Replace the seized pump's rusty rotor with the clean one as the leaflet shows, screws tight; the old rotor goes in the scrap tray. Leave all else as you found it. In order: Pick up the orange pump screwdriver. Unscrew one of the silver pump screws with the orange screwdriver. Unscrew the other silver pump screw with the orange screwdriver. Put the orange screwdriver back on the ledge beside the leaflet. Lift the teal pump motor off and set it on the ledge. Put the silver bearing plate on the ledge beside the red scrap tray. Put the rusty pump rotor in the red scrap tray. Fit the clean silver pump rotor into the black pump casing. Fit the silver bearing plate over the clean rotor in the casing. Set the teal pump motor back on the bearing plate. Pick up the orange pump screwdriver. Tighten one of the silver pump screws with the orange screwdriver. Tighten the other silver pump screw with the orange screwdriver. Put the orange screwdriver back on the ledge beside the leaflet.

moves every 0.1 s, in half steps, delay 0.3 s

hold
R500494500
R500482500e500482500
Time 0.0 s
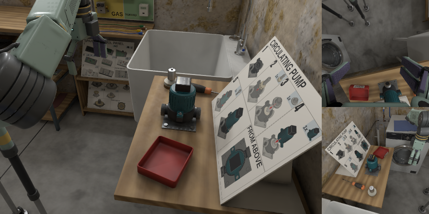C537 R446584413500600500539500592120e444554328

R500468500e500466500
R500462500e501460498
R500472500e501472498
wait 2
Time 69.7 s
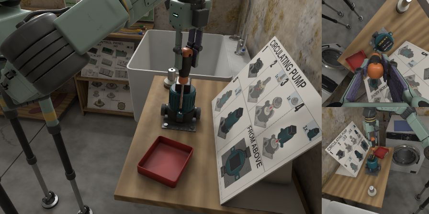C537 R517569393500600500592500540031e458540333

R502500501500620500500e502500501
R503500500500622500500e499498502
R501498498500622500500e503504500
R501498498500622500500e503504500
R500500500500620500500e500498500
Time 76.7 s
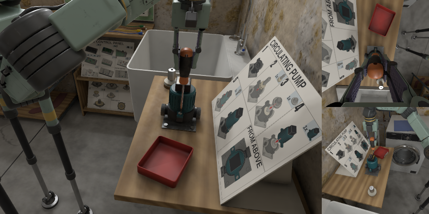C537 R517570393500600500401500513031e457539333

R502504501500378500500
R503504500501378498500
R503504500503376500500e512522497
R502504501503376500500e507514498
R499504502501376498500e500504497
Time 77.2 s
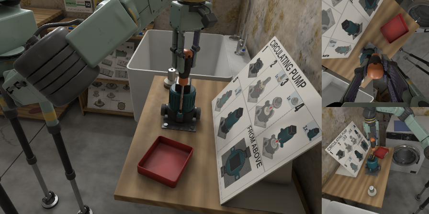C537 R517570393500600499432499427031e464548332

R499504502501376498500
R500504500502376501500e508516499
R502504501502376501500e506510499
R500504500502376501500e500502497
R500504500500376500500e500504497
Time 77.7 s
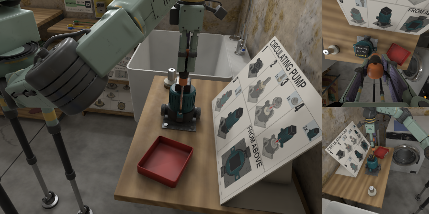C537 R517570393500600499523499403031e466551332

R500504500502378501500e500504497
R500504500502378501500e498500499
R500504500500378500500e498502496
R500504500500376500500e500504497
R501504498502376501500e500504497
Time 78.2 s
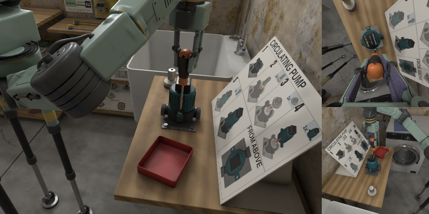C537 R517570393500600500599500485031e466551332

R501504498502378501500e498502499
R501504498500378500500e498502499
R502504501500376500500e500504497
R503504500500384500500e500502497
R503504500500426500500
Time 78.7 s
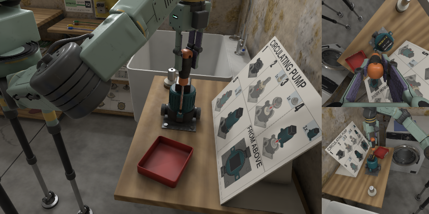C537 R517570393500600500568500574031e465551332

hold
R500504500501492498500
hold
hold
R503498500500500500500e494490501
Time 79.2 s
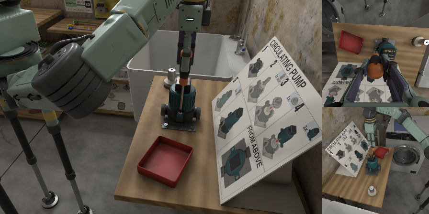C537 R517570393500600500508500600031e466551332

R502490501500508500500e490482503
R500490500500548500500e480470502
R497494500500592497500
R497498500500616500500
R499498502500618500500
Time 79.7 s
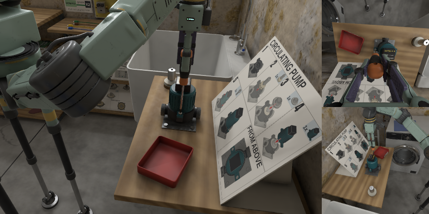C537 R517569393500600500521500598031e464548333

R502498501500620500500e485478503
R502500501500622500500e498498499
R502500501501620498500e504506498
R501500498500620500500e497498500
R500500500500620500500e499496502
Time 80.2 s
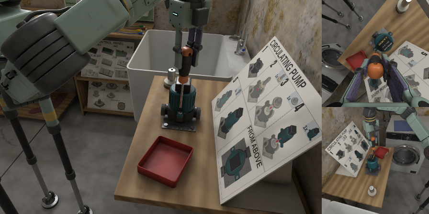C537 R517569394500600500592500539031e459541333

R502500501500620500500e499496502
R503500500500622500500e499496502
R501500498500622500500e502502501
R501498498500622500500e503504500
R500500500500620500500e499498502
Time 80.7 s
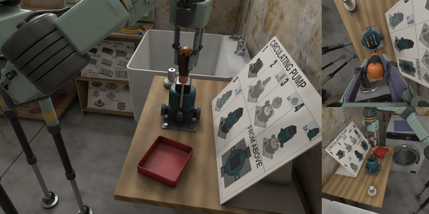C537 R517569394500600500578500438031e458540333

R501500498500622500500e500500500
R500500497500622500500e503504500
R500498500500622500500e500500500
R500500500500620500500e500498500
R498500499500622500500e503502500
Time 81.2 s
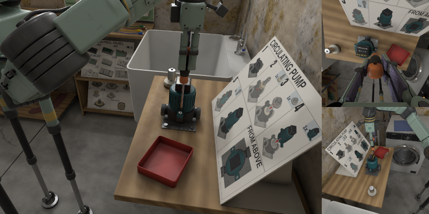C537 R518569393500600500470500405031e458541333

R500500497500620500500e501502498
R500500497500620500500e499498502
R498500499500614500500
R497506500500574500500
R499512502500520500500
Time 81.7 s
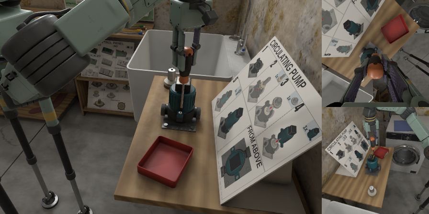C537 R518569393500600500402500480031e458541333

R502512501500458500500e519528492
R503506500500408500500e533546491
R503504500502382501500e532544492
R503504500502380501500
R502504501501378498500
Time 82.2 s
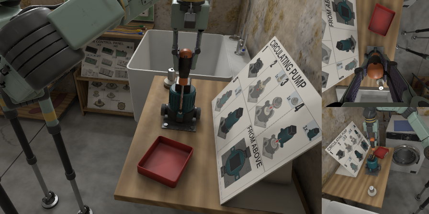C537 R517570393500600499402500481031e459543333

R502504501501378498500e512520497
R502504501500376500500e507514498
R502504501500378500500e500504497
R499504502500376500500
R500504500502374501500e507516498
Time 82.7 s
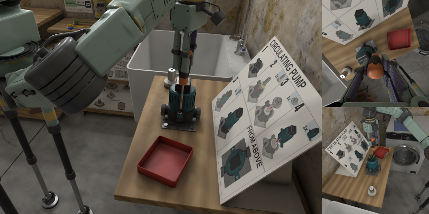C537 R517570393500600500469499405031e464549332

R500504500502374501500e504510498
R500504500502378501500e500504497
R500504500500376500500e500504497
R500504500502376501500e500504497
R500504500502378501500e500502497
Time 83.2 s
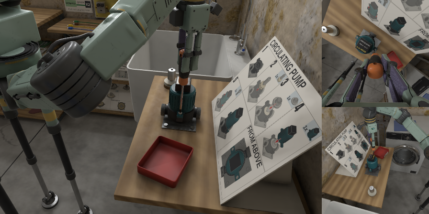C537 R517570393500600500562500421031e466551332

R500504500500378500500e498502496
R500504500500376500500e498502499
R501504498500376500500e498502499
R501504498500378500500e500504497
R501504498500376500500e500502497
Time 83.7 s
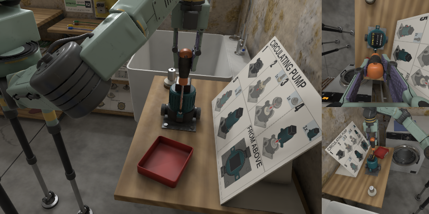C537 R517570393500600500596500529031e466551332

R503504500500376500500e498500499
R503504500500386500500e498500499
R503504500500426500500
hold
R502504501501494498500
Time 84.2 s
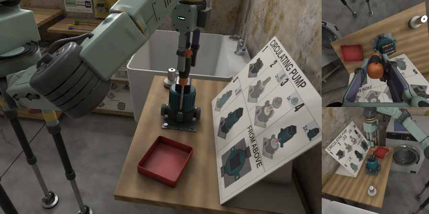C537 R517570393499600500521500598031e466551332

hold
hold
R502498501e493490499
R502490501501506498500
R500490500501546498500
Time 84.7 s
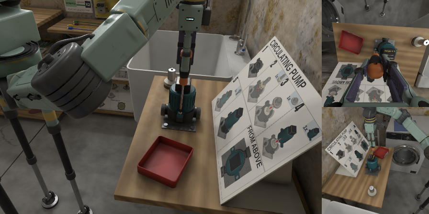C537 R517570393499600500509500600031e466551332

R497494500501592498500
R497498498500616500500
R499498502500618500500
R499498502500622500500e481472505
R502500501500622500500e498494503
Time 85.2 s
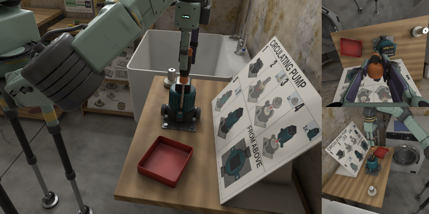C537 R517569393500600500558500581031e461544332

R503500500500622500500e503504500
R502500501500620500500e502498501
R500500500500622500500e502500501
R500500500500620500500e503504500
R503500500500622500500e499496502
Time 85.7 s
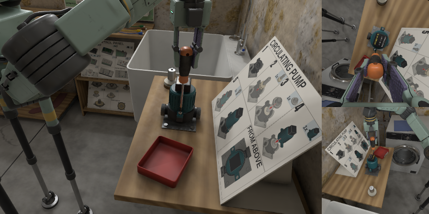C537 R517569393500600500600500497031e459541333

R503498500500622500500e499496502
R500500500500622500500e499498502
R501500498500622500500e497498500
R501500498500620500500e500500500
R501498498500624500500e503504500
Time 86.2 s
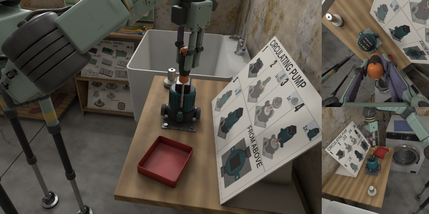C537 R517569394500600500534500406031e458540333

R498500499500624500500e500500500
R500500497500622500500e500498500
R498500499500620500500e501502498
R498500499500620500500e500500500
R500500500499622502500e499498502
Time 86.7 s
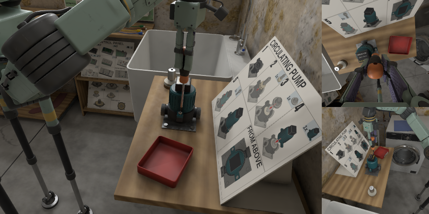C537 R518569393500600500441500419031e458540333

R500500500500614500500
R500506500500572500500
R498512499500520500500e497500495
R500510500500458500500e517528491
R503506500500408500500e530544491
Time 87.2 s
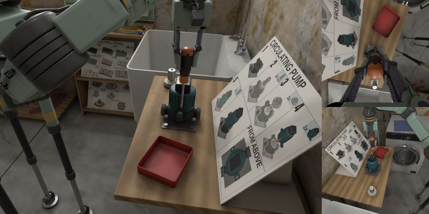C537 R518569393500600500400500508031e456538334

R502504501500382500500e528542494
R502504501501378498500
R502504501501376498500
R502504501502378501500
R502504501502376501500e517524498
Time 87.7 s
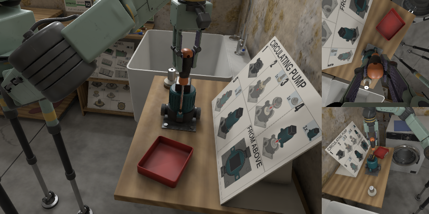C537 R517570393500600499419499442031e462546332

R500504500503376500500e502508497
R499504502503378500500e498502496
R499504502500376500500e500504497
R502504501500376500500e501502498
R500504500502376501500e498500499
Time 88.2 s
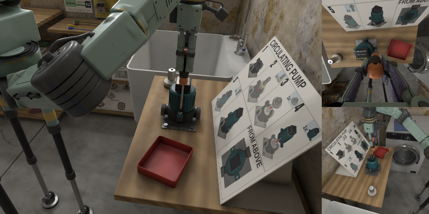C537 R517570393500600500502500400031e465551332

R500504500502378501500e497502498
R500504500500376500500e500504497
R500504500500378500500e500504497
R501504498502376501500e500502497
R501504498502376501500e497500498
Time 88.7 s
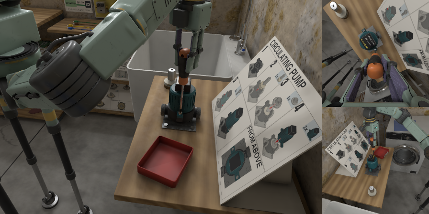C537 R517570393500600500589500455031e466551332

R501504498500376500500e500502497
R500504500500380500500e498500499
R501504498500378500500e498502499
R501504498500376500500e498502499
R503504500500386500500e501502498
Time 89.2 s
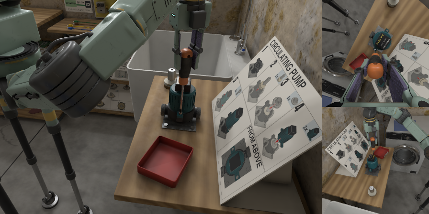C537 R517570393500600500575500566031e465551332

R502504501500426500500
R502504501500470500500
hold
hold
R500492500e492488501
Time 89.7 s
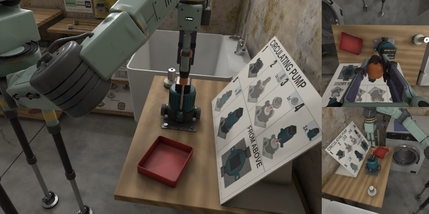C537 R517570393500600500509500600031e466551332

R506484502500500497500e491480505
R532490515499504489500e502484514
R558506530499510479500e514488524
R564520561499512476500
R552526585497512478500
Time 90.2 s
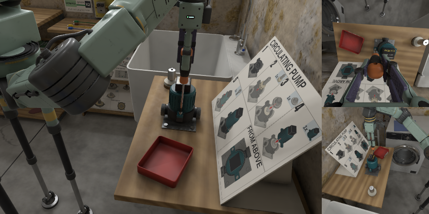C537 R519568394503600499509500600031e465548334

R537526601498510480500
R529524605496508482500
R528522606498508483500
R533522606500508484500
R545522597498508483500e545512579
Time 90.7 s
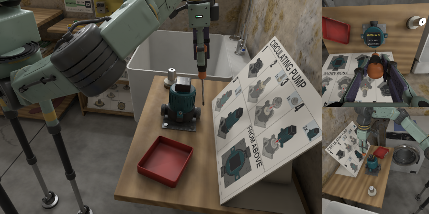C537 R532574415520598495519501598031e474546347

R560526588496508482504e548526584
R575532573496508482500e542528579
R587536554496508482500
R581540533498508483500
R565544518498506486500
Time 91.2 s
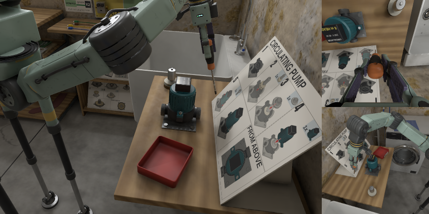C537 R545581438532594490527501596031e485549368

R536536506
R510526503498500496500
R482524506
R463530511
R448544517
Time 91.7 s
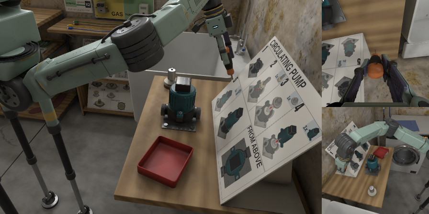C537 R559590443540591487531500595031e488553375

R442556518
R445564518
R448568517
R456572514
R466574511
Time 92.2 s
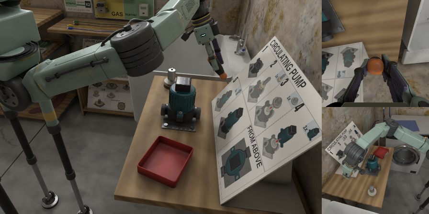C537 R548599446541590487531500595032e489555371

R477566507
R482558506
R489542504
R493530502
R497514500
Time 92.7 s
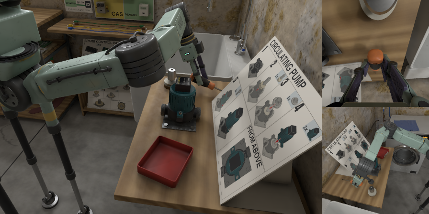C537 R539617449541590487531500595032e491561370

hold
R500500500
hold
R500500500500500500517
hold
hold
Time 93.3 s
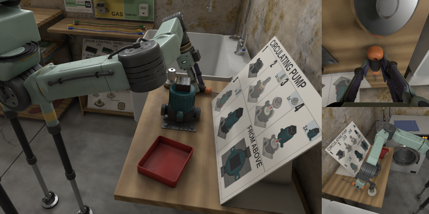C537 R538622450541590487531500595031e491563370

hold
hold
hold
R499496502
R489474504e499494502
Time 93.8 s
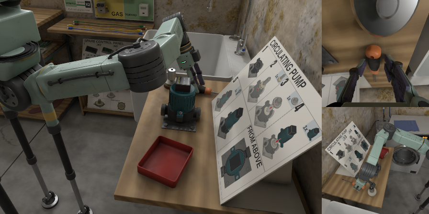C537 R538622450540590487531500595048e491563370

R478448503502500501500
R470426484502498507500
R470418461503496512520
R472416439504494518500
R472418429507490523500
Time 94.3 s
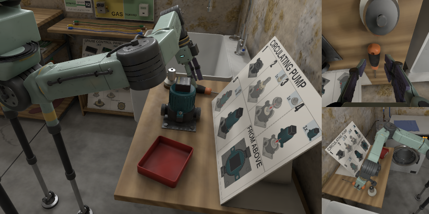C537 R533611448538592488530500595049e490559368

R472418426506488531500
R472420429507486533500
R473428422505488532500
R474436413504490527500
R476446405504492521500
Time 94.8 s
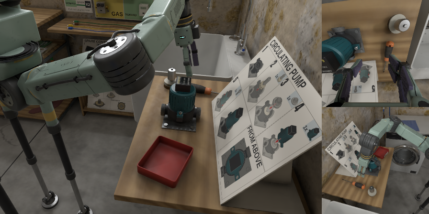C537 R526591433519598496521500598069e482554353

R478458409502494517500e464492449
R483482422500496513500e462486455
R488504447500496510500e472492468
R494512472
hold
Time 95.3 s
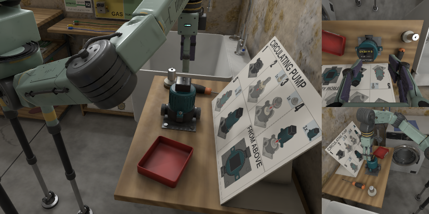C537 R520579411503600501514499599069e473553340

hold
hold
hold
hold
hold
R500524500500500500495
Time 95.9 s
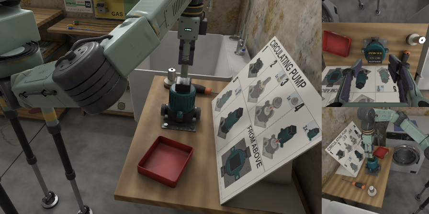C537 R519580407500600500513500599068e471553338

R498548499
R500556497
R500544497
R500528500
R499518502
R500510500
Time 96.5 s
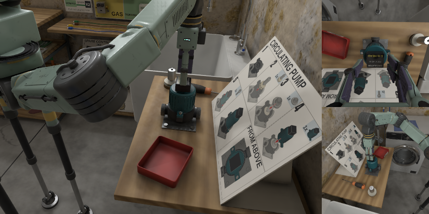C537 R519589407500600500513500599064e472558335

hold
hold
R500500500500500500474
hold
hold
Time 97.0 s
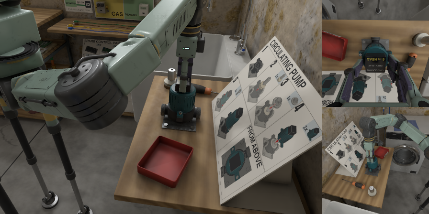C537 R519592407500600500513500599064e472559334

hold
hold
hold
hold
hold
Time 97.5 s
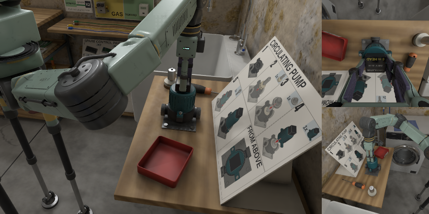C537 R519592407500600500513500599050e472559334

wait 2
R500478500
R500454500
R499426502
R497414508500504500500
R492430532498522499500
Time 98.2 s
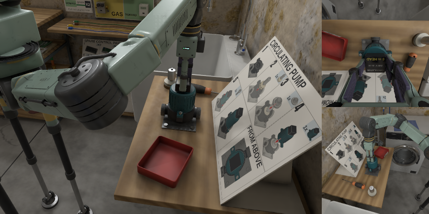C537 R519591407500600500513500599050e472557335

R484458562498544499500
R475496580498560499500
R471524579500566500500
R471550569501566498500e520508523
R473566560501568498500e522518517
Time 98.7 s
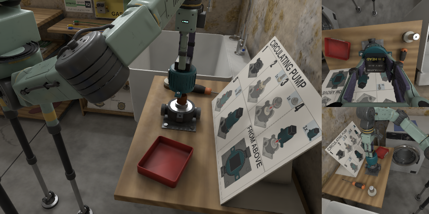C537 R516577418500600499540501592050e473546345

R476572560502568501500e528526522
R478568559500568503500e529524528
R481562549500554500500e526522526
R488560534500538500500e516516515
R495542516500518500500
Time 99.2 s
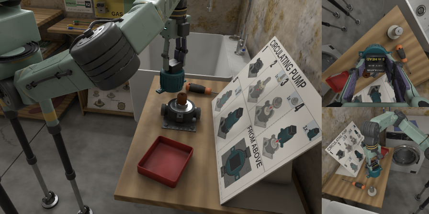C537 R510592433500600500581500558050e479550351

R499526504
R500512500
R498506499
hold
hold
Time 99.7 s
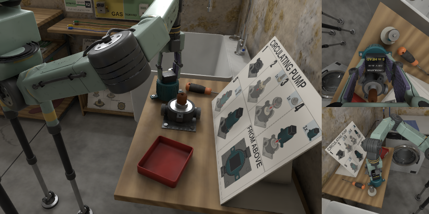C537 R508605439500600499593501538050e482553353

hold
R500502500500500500514
hold
hold
hold
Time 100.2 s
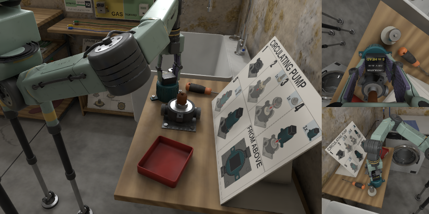C537 R508606439500600500593500538051e481554353

hold
hold
R500488500
R500466500
R504454488500488500500
R512460469500466500500
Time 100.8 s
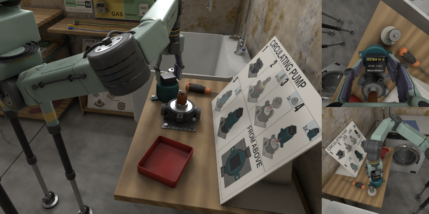C537 R508606439500600500593500538064e481553353

R519478447500446500494
R523496432499434502500
R527502422499430502500
R528496420500432500500
R526484419500430500500e473510453
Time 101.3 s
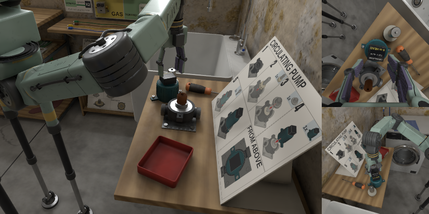C537 R511597431500600500579500562062e479556347

R525474423500430500500e467490461
R521482438498440499500e475496470
R513508462498458499500e491516480
R508520481499476502500
R502514494
